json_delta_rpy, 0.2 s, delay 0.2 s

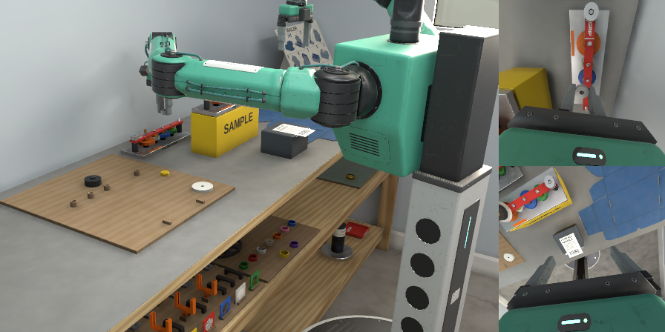R 489 -112 1185, 0 0 -100, 0 -100 0, 110. L 745 202 976, 0 0 -100, 100 8 0, 25. Base. Camera -630 1278 1496, 63 -68 -38, -72 -69 3

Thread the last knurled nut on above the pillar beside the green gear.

{"right": {"position": {"x": 0.0, "y": -0.6, "z": -0.1}}, "left": {"position": {"x": 12.3, "y": -27.7, "z": -11.9}, "rotation": {"roll": -0.4, "pitch": 0.5, "yaw": 7.4}, "grip": 0.00}}
